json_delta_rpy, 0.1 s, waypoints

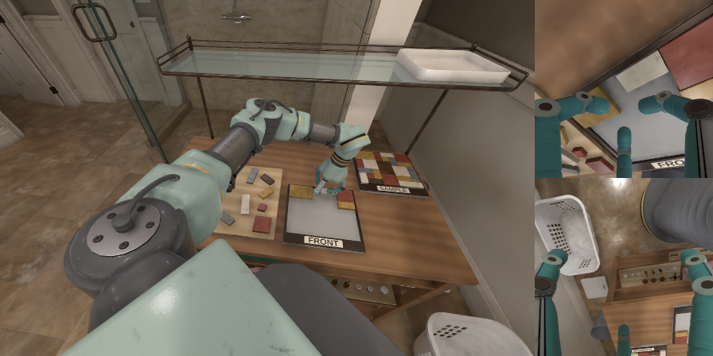R 367 -265 235, 0 0 -100, 0 100 0, 142, tips 0 -82 147, 71 41 147, -71 41 147. L 559 283 52, -12 16 -98, 56 -80 -20, 39, tips 0 27 133, 24 -14 133, -24 -13 133. Base. Head 47 46. Camera 81 58 621, 47 51 -72, 73 -68 0

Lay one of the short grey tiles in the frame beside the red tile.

{"right": {"position": {"x": 0.3, "y": -0.1, "z": -0.2}}, "left": {"position": {"x": -126.4, "y": 57.9, "z": 0.4}, "rotation": {"roll": -4.1, "pitch": -2.4, "yaw": -10.4}, "grip": 0.28, "thumb": {"thumb_x": 0.0, "thumb_y": -0.5, "thumb_z": -0.2}, "index": {"index_x": 0.1, "index_y": -0.4, "index_z": 0.0}, "middle": {"middle_x": -0.1, "middle_y": -0.2, "middle_z": -0.1}}, "head": {"pan": -0.2, "tilt": 0.0}}
